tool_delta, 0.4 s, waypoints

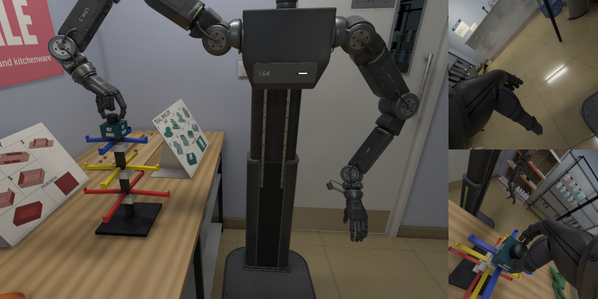R -331 212 761, 0 100 0, 98 0 -19, 40, tips 13 13 104, 20 66 105, 5 66 105, -8 33 55, -18 33 50. L 451 670 795, 0 100 0, 8 0 100, 81, tips 13 10 103, 18 -89 104, 3 -90 105, -11 -90 102, -24 -88 86. Base. Camera 1386, -1 39 92, 100 2 0

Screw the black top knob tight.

R501500500499501385499t499500500i500500500m501501500r500501499l500500500 L499500500500500500500t500500500 B501500500
